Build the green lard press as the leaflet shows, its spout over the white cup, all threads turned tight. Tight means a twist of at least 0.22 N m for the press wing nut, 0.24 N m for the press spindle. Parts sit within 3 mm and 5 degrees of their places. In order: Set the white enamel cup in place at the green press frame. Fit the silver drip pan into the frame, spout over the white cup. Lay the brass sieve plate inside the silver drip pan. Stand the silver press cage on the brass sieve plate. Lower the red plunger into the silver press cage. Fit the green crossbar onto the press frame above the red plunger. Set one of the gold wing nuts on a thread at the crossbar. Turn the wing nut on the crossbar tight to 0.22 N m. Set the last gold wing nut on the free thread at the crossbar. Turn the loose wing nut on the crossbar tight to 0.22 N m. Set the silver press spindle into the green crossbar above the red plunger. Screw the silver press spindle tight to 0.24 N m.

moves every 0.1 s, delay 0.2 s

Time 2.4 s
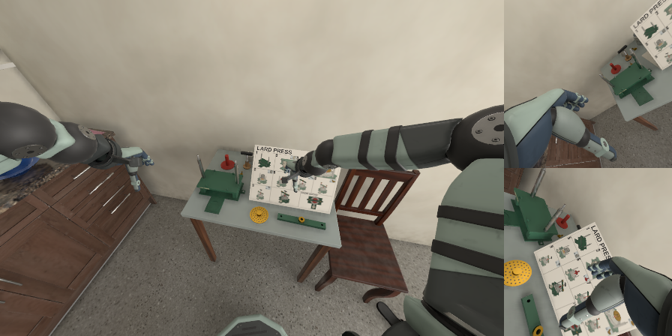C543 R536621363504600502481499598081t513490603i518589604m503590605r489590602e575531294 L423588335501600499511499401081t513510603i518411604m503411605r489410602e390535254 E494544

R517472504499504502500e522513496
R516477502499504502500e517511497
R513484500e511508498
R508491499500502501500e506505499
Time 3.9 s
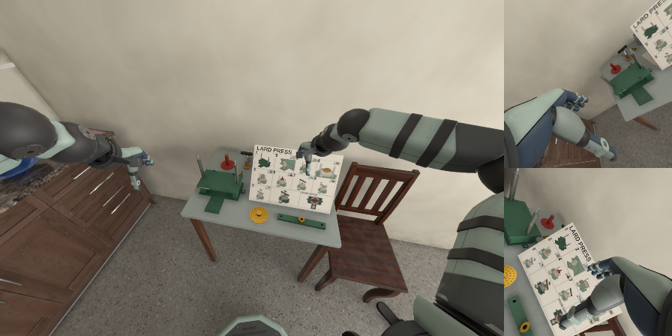C543 R545605367500600500489500599081t513490603i518589604m503590605r489590602e591539291 L423588335501600499511499401081t513510603i518411604m503411605r489410602e390535254 E494544

L506505503
L511510507501500501500
L512510508
L511508507
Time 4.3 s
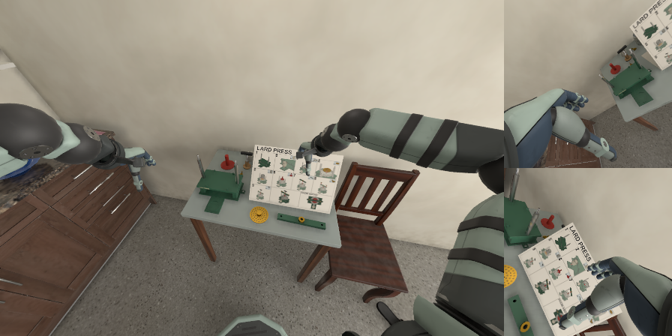C543 R545605366500600500489500599081t513490603i518589604m503590605r489590602e591539291 L423589336501600499511499401081t513510603i518411604m503411605r489410602e390535255 E494544

L507505503
L502501500
hold
hold
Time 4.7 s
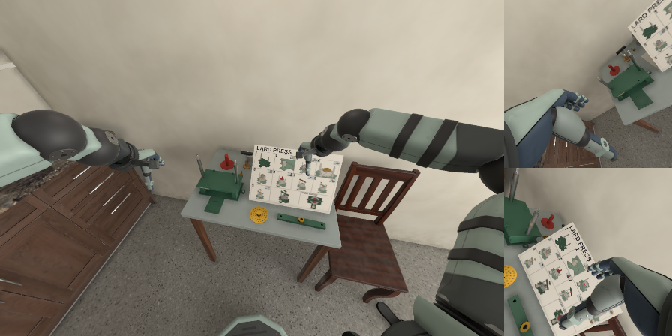C543 R545605366500600500489500599081t513490603i518589604m503590605r489590602e591539290 L428593339500600500511500401081t513510603i518411604m503411605r489410602e392534259 E494544

hold
hold
hold
L501499498
hold
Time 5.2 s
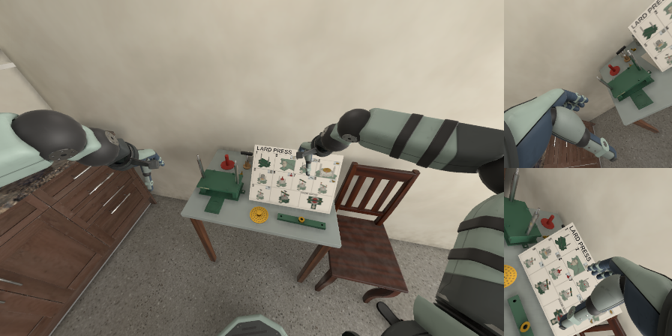C543 R545605366500600500489500599081t513490603i518589604m503590605r489590602e591539291 L427593339500600500511500401081t513510603i518411604m503411605r489410602e393534259 E494544

hold
hold
B502499501
B507497504
B514494508
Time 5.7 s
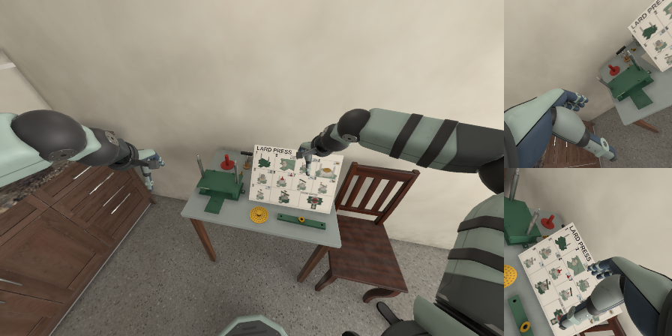C543 R545605366500600500489500599081t513490603i518589604m503590605r489590602e591539291 L428593339500600500511500401081t513510603i518411604m503411605r489410602e393534259 E494544

B522490512
B529486516
B535484520
B540482523
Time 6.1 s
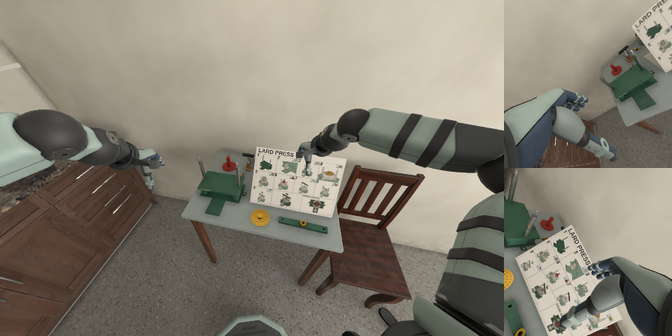C543 R545605367500600501489499599081t513490603i518589604m503590605r489590602e591540293 L428592340500600500511500401081t513510603i518411604m503411605r489410602e393535261 E494544

B545480526
B549479528
B551478529
B553477530
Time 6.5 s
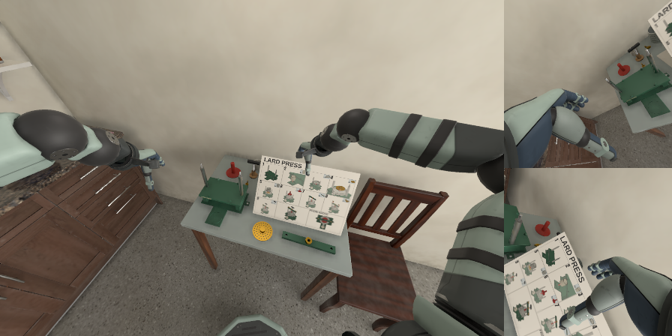C543 R545605367500600500489500599081t513490603i518589604m503590605r489590602e591539295 L428593339500600500511500401081t513510603i518411604m503411605r489410602e393534261 E494544

B553477530
B552477529
B551477529
B547479527
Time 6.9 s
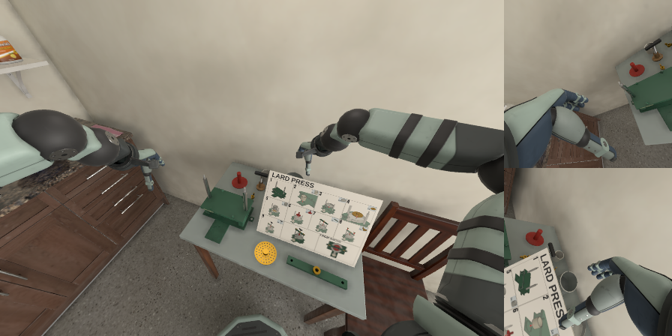C543 R545605366500600500489500599081t513490603i518589604m503590605r489590602e591539290 L428593339500600500511500401081t513510603i518411604m503411605r489410602e392534259 E494544

B543482524
B538484521
B532485518
B526488515
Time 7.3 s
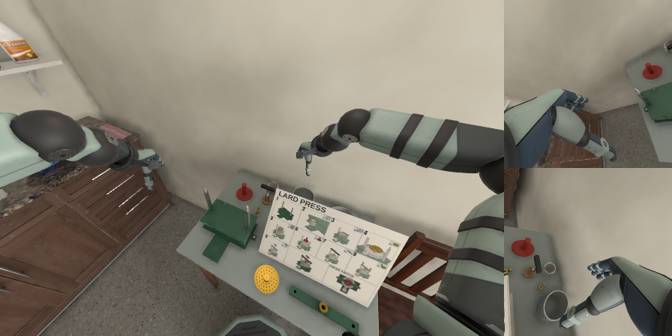C543 R545605366500600500489500599081t513490603i518589604m503590605r489590602e591539293 L427593338500600500511500401081t513510603i518411604m503411605r489410602e392534259 E494544

B518492511
B511495506
hold
hold
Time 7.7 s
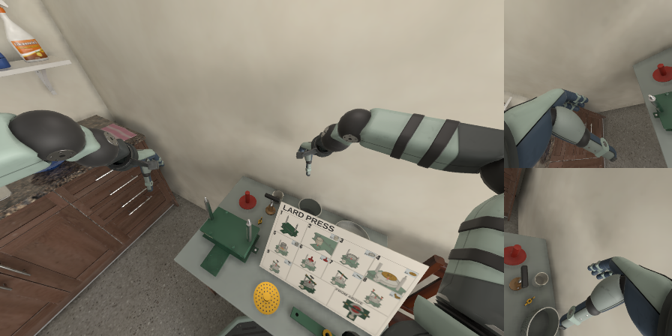C544 R545605366500600500489500599081t513490603i518589604m503590605r489590602e591539289 L428593338500600500511500401081t513510603i518411604m503411605r489410602e392534257 E494544

hold
hold
hold
hold
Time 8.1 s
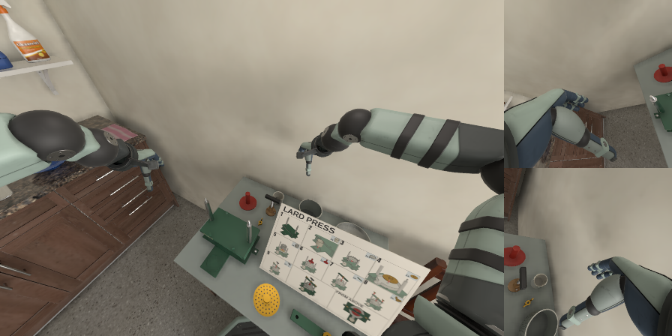C543 R545605366500600500489500599081t513490603i518589604m503590605r489590602e591539290 L428592338500600500511500401081t513510603i518411604m503411605r489410602e392534258 E494544

hold
hold
hold
R500499498 L500499498 E500503
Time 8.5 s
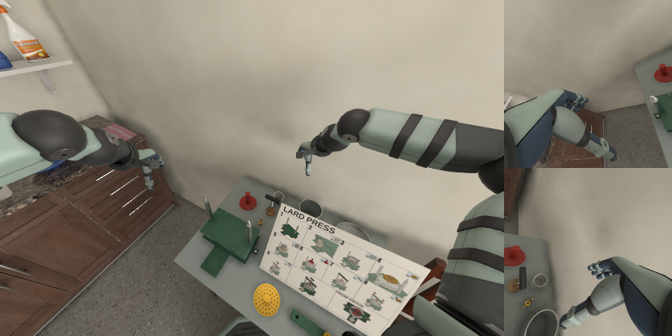C543 R545605366500600500489500599081t513490603i518589604m503590605r489590602e591539290 L428593339500600500511500401081t513510603i518411604m503411605r489410602e393534259 E494544

E498521
E495547
E492570
E492575
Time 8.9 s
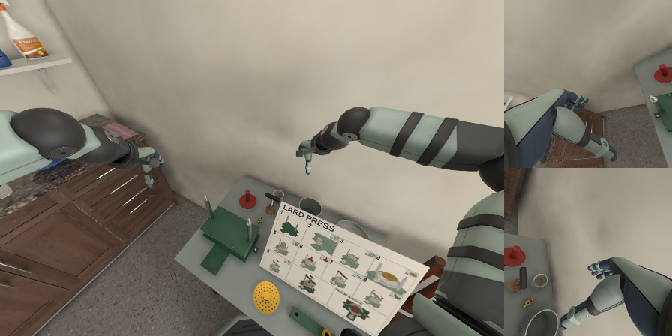C545 R545605367500600500489500599081t513490603i518589604m503590605r489590602e591539291 L428592339500600500511500401081t513510603i518411604m503411605r489410602e393534259 E494545

E494558
hold
hold
hold
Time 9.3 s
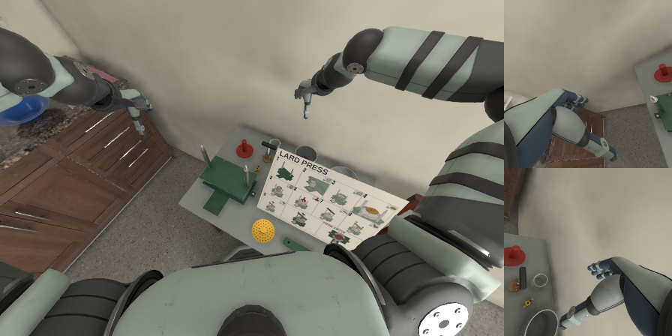C561 R541600372500600500486500599081t513490603i518589604m503590605r489590602e589534297 L425588341500600500513500401081t513510603i518411604m503411605r489410602e392529260 E492561

hold
hold
hold
R498508501500499500500t500501500i500499500m500499500r500499500 L497500497
R495518505500498500500t500504501i500496501m500496500r500496500 L494500496
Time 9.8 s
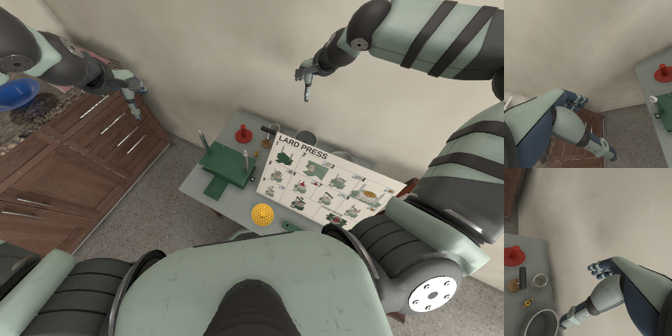C564 R541600372500600500486500599081t513490603i518589604m503590605r489590602e589534298 L424587341500600500514500401081t513510603i518411604m503411605r489410602e392529260 E492564

R492528510500496500500t500505502i500497501m500498500r500495500 L495500497
R489536514500494500500t500518503i500490502m500493500
R488546517500491500500t500501500i500498500m500498500
R487552518500489500500 L501499499
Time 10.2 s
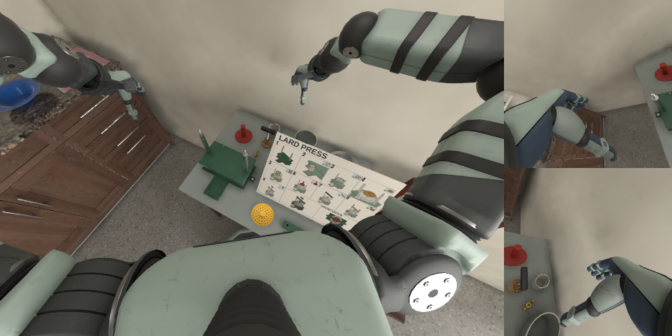C564 R539607375500600500483500598081t513493604i518586605m503587605r490586602e587537302 L422587341500600500514500401081t513510603i518411604m503411605r489410602e391529259 E492564

R487554518501488500500i500504499m500501500
R487555517501488500500
R488555516501488500500t500499500e481541520
R489554514500488500500e480544517
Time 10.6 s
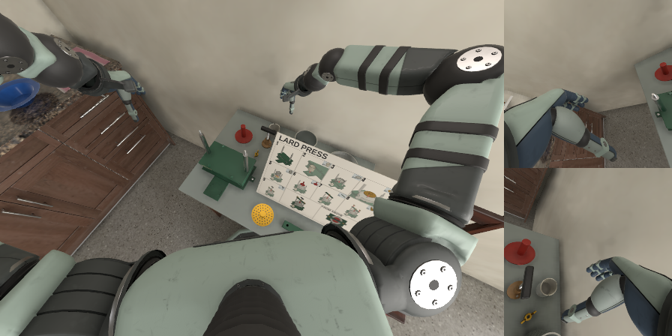C564 R534626382500600499470501595075t513496605i518583605m503585605r490585602e581548311 L422587340500600500514500401081t513510603i518411604m503411605r489410602e391529259 E492564

R491551511500490501500
R493544508501492501500
R496537504501494500500
R498530502501496500500
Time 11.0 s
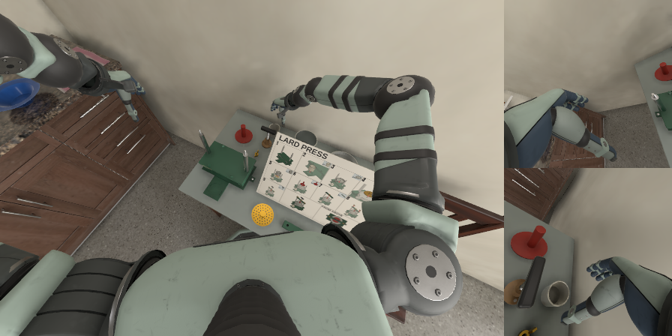C564 R528652389500600499452501588078t512494604i518585605m503585605r490585602e573565318 L422587340500600500514500401081t513510603i518411604m503411605r489410602e391529259 E492564

R500521500
R501513499
R500507499
R500503499500500500500
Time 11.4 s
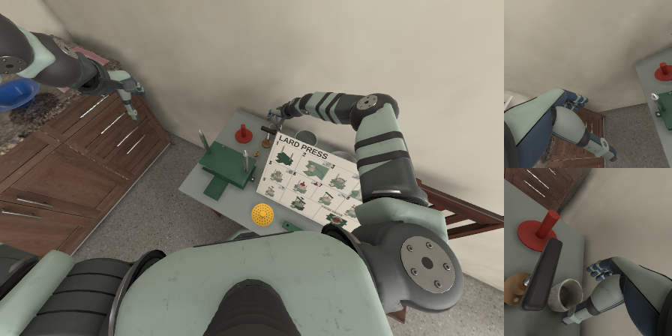C564 R527666391500600500446500584078t512494604i518585605m503585605r490585602e568576319 L423587340500600500514500401081t513510603i518411604m503411605r489410602e391529259 E492564

hold
hold
R502504498t500502500i500498500m500498500r500498500
R503510498t500505500i500494500m500495500r500495500
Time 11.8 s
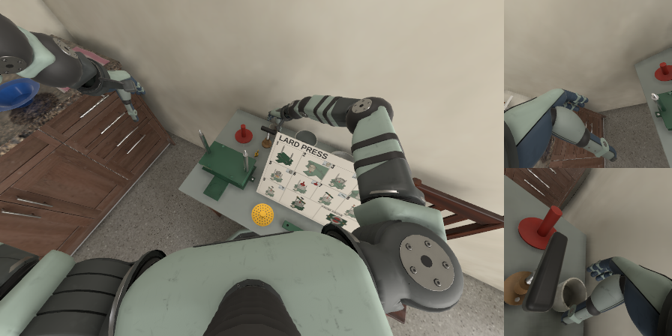C564 R527668391500600500446500584078t512494604i518585605m503585605r490585602e567578319 L423587340500600500514500401081t513510603i518411604m503411605r489410602e391529259 E492564

R502516498
R500520498t500504500i500495500m500495500r500495500
R500519498t500504500i500495500m500495500r500495500
R500514499t500504500i500495500m500495500r500495500
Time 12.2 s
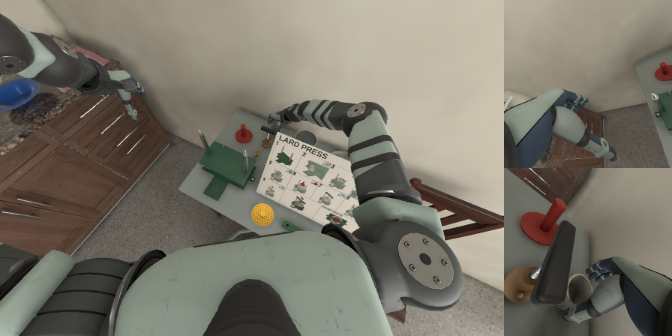C564 R527673391500600500446500584069t513498605i518579605m503581605r490581602e566581319 L422587340500600500514500401081t513510603i518411604m503411605r489410602e391529259 E492564

R501507499t500504500i500495500m500495500r500495500
R501503498t500504500i500495500m500495500r500495500
Rt500504500i500495500m500495500r500495500
R500499499t500504500i500495500m500495500r500495500
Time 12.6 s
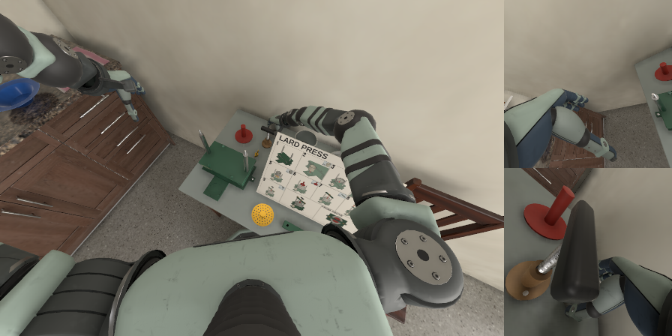C564 R527679391500600500446500584058t513503605i518573605m503574605r490574602e563587319 L423587340500600500514500401081t513510603i518411604m503411605r489410602e391529259 E492564

Rt500504500i500495500m500495500r500495500
Rt500499500i500495500m500495500r500495500
Rt500503500i500499500m500499500r500495500
Rt500510500i500497500
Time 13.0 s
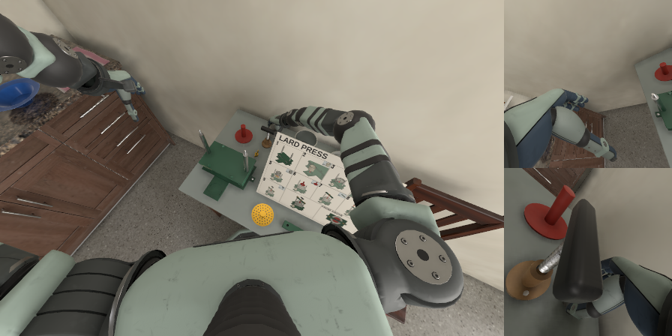C564 R527680391500600500446500584051t513505605i518569605m503570605r490568602e563587319 L423587340500600500514500401081t513510603i518411604m503411605r489410602e391529259 E492564

Rt501517499i500495499m500499499
Ri500493499m500497499
Rt501515499i500491499m500494499r500498500
R501498499i499490499m500493499
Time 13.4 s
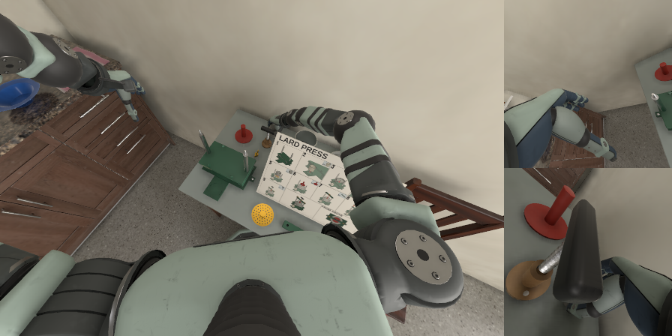C564 R527680391500600500446500584050t513507605i518569605m503570605r490565602e563587319 L423587340500600500514500401081t513510603i518411604m503411605r489410602e391529259 E492564

hold
Rm500494499r500498500
hold
hold
R501490498
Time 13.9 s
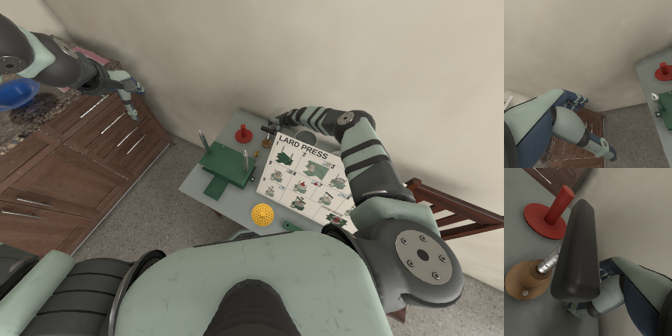C564 R527679391500600500446500584049t513507605i517568605m503569605r489564602e563587319 L423587340500600500514500401081t513510603i518411604m503411605r489410602e391529259 E492564

R501480498t499515498i500491499r500497499
R501468499500499500500
R500458498500498500500
R497447496500496500500e514464498
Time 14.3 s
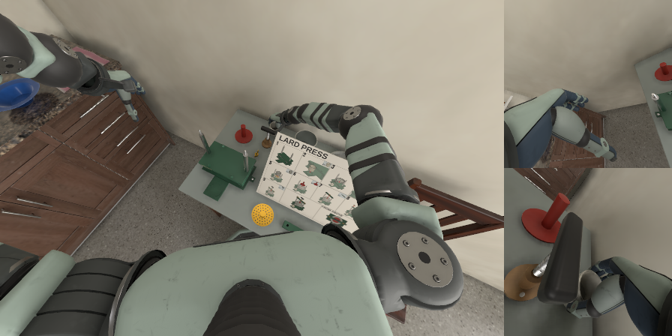C564 R528674391500600500446500584049t513507605i517568605m503569605r489564602e565583319 L423587340500600500514500401081t513510603i518411604m503411605r489410602e391529258 E492564

R494442494500495500500
R488442490500495500500
R482449486499495500500
R473458482499495500500
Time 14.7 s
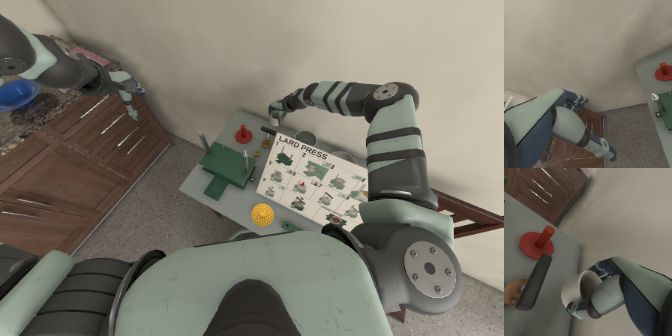C564 R525652390500600501441500581049t513507604i518568605m503569605r489563602e571568318 L423587340500600500514500401081t513510603i518411604m503411605r489410602e391529259 E492564

R466470478500495500500
R459484473500494500500
R454494469500493500500
R452503466500493500500e479500504
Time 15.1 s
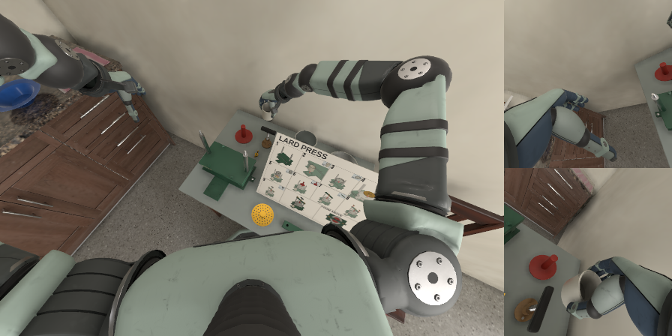C564 R513636382500600500435500576049t513507604i518568605m503569605r489563602e571554316 L422587340500600500514500401081t513510603i518411604m503411605r489410602e391529259 E492564

R453507464500493500500e477504505
R455509460500493500500e476504505
R457508458500493500500
R460509454500493500500
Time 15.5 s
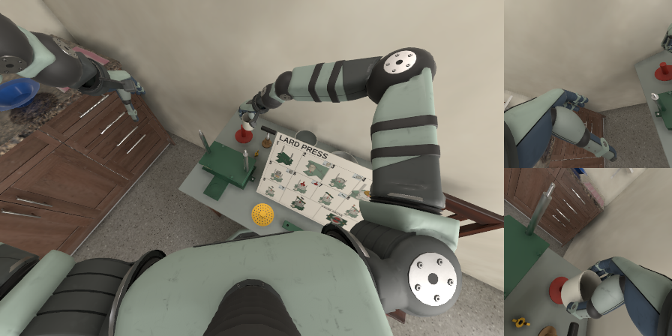C564 R492637367500600500428500569049t513507604i518568605m503569605r489563602e563551317 L423587340500600500514500401081t513510603i518411604m503411605r489410602e391529259 E492564

R464509452500493500500
R467510450500493500500
R470510448500493500500
R473512447500493500500e475507500
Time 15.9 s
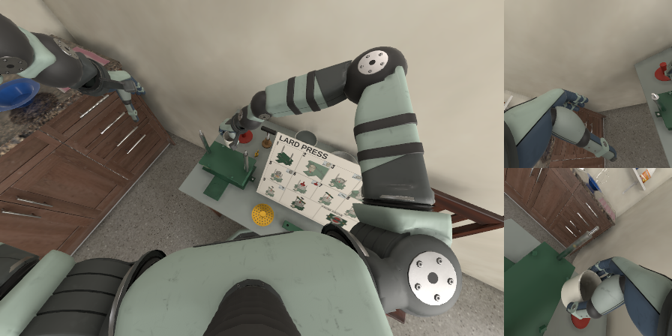C564 R475641348501600500421500561049t513507604i518568605m503569605r489563602e552552319 L423587340500600500514500401081t513510603i518411604m503411605r489410602e391529259 E492564

R476515448500494501500e473512500
R479523452499495501500e472518500
R481531458499495500500e471527500
R486538467500496500500
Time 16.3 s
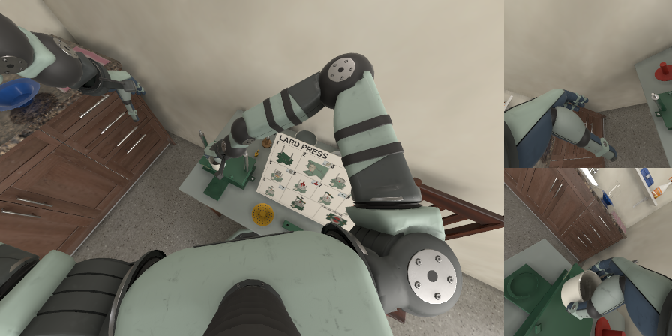C564 R463648326500600500415500553049t513507604i518568605m503569605r489563602e541554319 L423587340500600500514500401081t513510603i518411604m503411605r489410602e391529259 E492564

R491540479501497500500
R496537488500497500500
R499530494
R500521497500499501500
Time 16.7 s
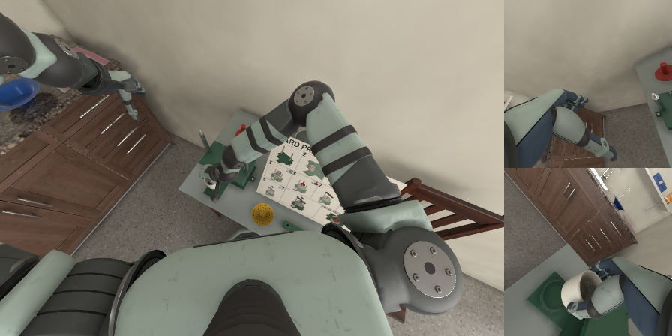C564 R458662314500600500413500549049t513507604i518568605m503569605r489563602e530567318 L423587340500600500514500401081t513510603i518411604m503411605r489410602e391529259 E492564

R501514498
R501507500
hold
R501500499
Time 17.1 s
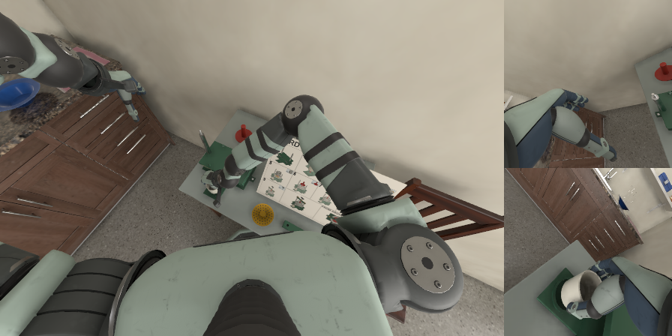C564 R457673312500600500412500547049t513507604i518568605m503569605r489563602e528575318 L423587340500600500514500401081t513510603i518411604m503411605r489410602e391529259 E492564

hold
hold
Rt498516499r501499500
hold
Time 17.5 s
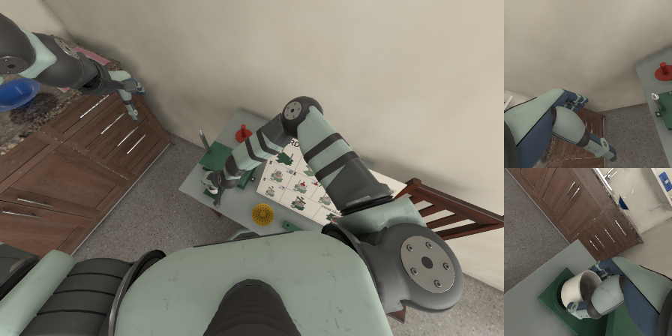C564 R457674312500600500412500547049t513507604i518568605m503569605r489563602e527575318 L423587340500600500514500401081t513510603i518411604m503411605r489410602e391529259 E492564

R501500499
R500503499
R500504499t501516499
R500504499
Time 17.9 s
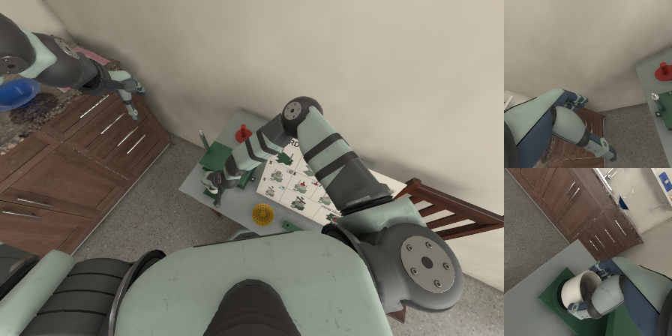C564 R457674312500600500412500547049t511507604i518567605m503569605r490564602e527575318 L423587340500600500514500401081t513510603i518411604m503411605r489410602e391529259 E492564

R500504498
R501504498
R501504499
R501504500
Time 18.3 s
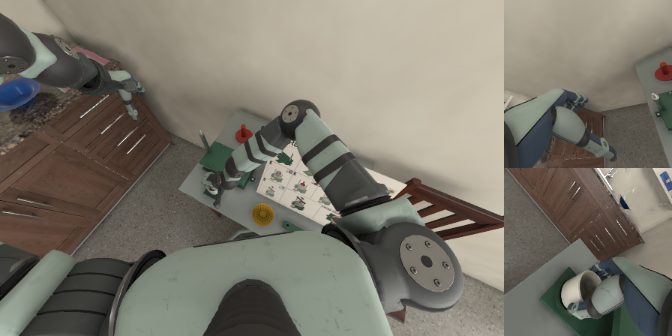C564 R456676312500600500412500547049t511507604i518567605m503569605r490564602e527577317 L423587340500600500514500401081t513510603i518411604m503411605r489410602e391529259 E492564

R501503500
R501502499t502516499m501495500
hold
R501499499
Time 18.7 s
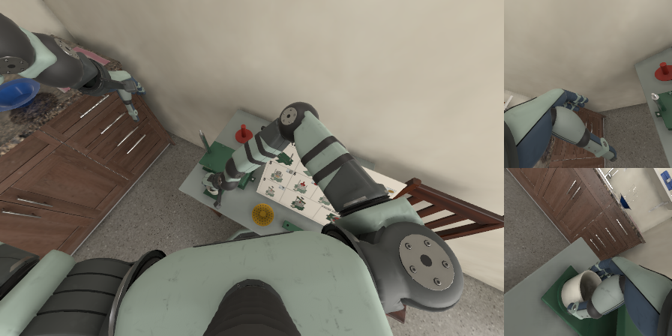C564 R456678312500600500412500547049t511507604i518567605m503569605r490564602e526579317 L423587340500600500514500401081t513510603i518411604m503411605r489410602e391529259 E492564

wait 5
Rt501515499i499492499
R502500499t501507500i500496500m500498500r500499500
R502501499t500499500i501500500m500500501r500501500
R501500499i500501500m500501500
R501498499r500501500
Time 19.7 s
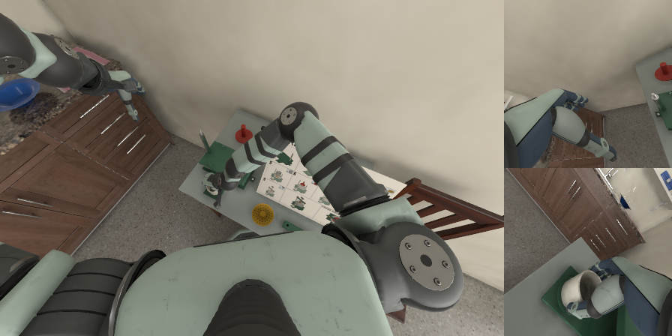C564 R456678312500600500412500547050t513506605i518568605m504569606r490564602e526579317 L423587340500600500514500401081t513510603i518411604m503411605r489410602e391529259 E492564

R501492499t500499500i499501500m500501499r500501500
R501485499t500499500i500502500m500502500r500502500
R501482499t500495500i500506500m500506500r500506500
R501483499t500491500i500510500m500509500r500513500
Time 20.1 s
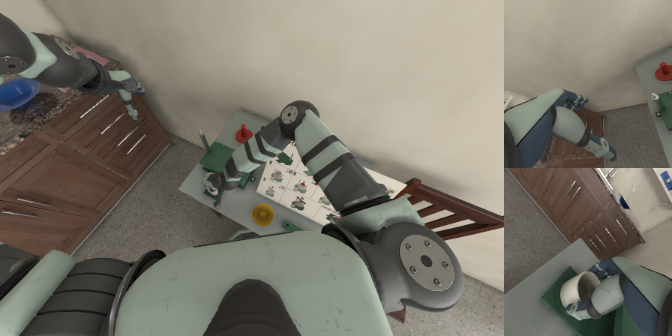C564 R456676312500600500412500547053t513504605i518569605m504571606r490565602e526578317 L423587340500600500514500401081t513510603i518411604m503411605r489410602e391529259 E492564

R501489499t500494500r500513500
Rt500498500
Rt500502500
hold
